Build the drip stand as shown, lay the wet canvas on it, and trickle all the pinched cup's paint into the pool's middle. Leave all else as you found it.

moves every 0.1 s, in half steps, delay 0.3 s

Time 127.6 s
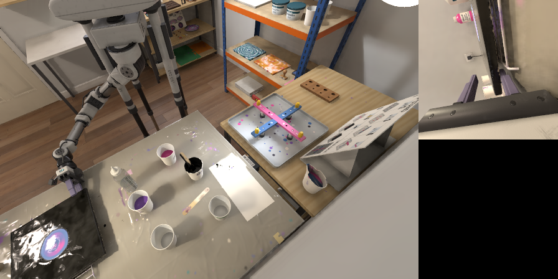C553 R348684321557517419490599514041e324669458

R500500500
hold
hold
hold
R500494500498500498500
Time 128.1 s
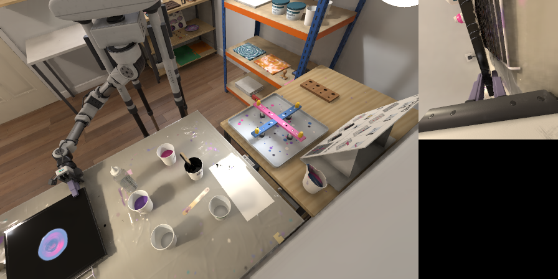C553 R348684321557517419490599514018e324670458

R500486500491500495500
R500484500489500493500
R500482500489500493500
R498478500485500492500
R498478500483502492500
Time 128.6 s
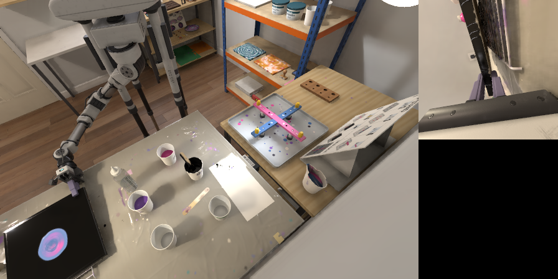C553 R348683321557512419493599510016e326673458

R500486500487502495500
R500490500492500499500
hold
R500498500492500499500
hold
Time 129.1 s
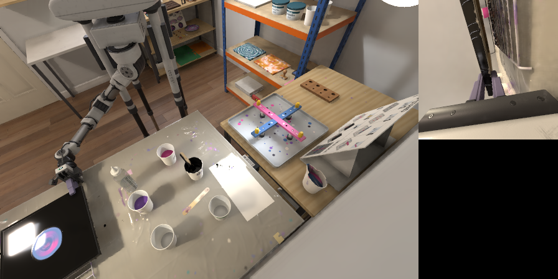C553 R348679321557501418499600501016e330678458

hold
hold
hold
R502496502
R504494502
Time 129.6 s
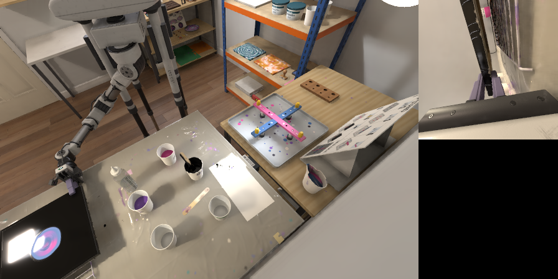C553 R348679321557500418500600500016e331679458

R502494502494500501500
R502496500
R500498500
hold
hold
hold
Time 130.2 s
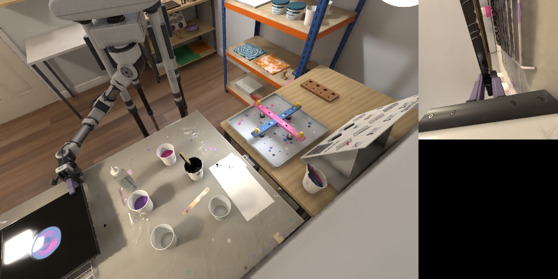C553 R348678321557499418500600499016e331679458

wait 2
R502472500
R502446500
R500424502
R500416502
R500408502
R502408502
